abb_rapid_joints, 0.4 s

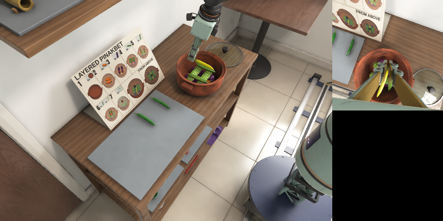R joints 2 38 116 11 15 -24, 782 -3 935, 20 4 -98, 20 -98 0, 6. Torso joints 156. Camera 358 786 1703, 35 -47 -81, -81 -59 -1
MoveAbsJ [1.6,38.0,115.7,11.2,15.0,-23.7], vmax, fine, tool0;
g_MoveTo 6.1;
Set_torso [155.8];

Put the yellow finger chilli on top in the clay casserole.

MoveAbsJ [1.4,41.7,116.0,17.1,11.4,-31.9], vmax, fine, tool0;
g_MoveTo 0.0;
